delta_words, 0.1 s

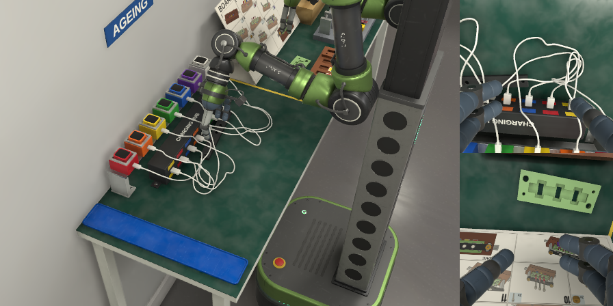R 195 1135 1698, -7 100 2, -29 0 -96, 46, tips 0 -32 146, 12 31 147, -12 31 147. L -45 1114 1179, -3 100 2, -43 0 -90, 69, tips 0 44 145, 12 -42 147, -12 -42 147. Base. Camera 1292, 0 72 69, 100 0 0

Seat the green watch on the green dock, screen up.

R right 0 close 1t500500500i500500500m500499500 L right 21 up 16 near 33 tipnear 1 tipright 2 open 1t500500500i500500500m500500500 B500500500
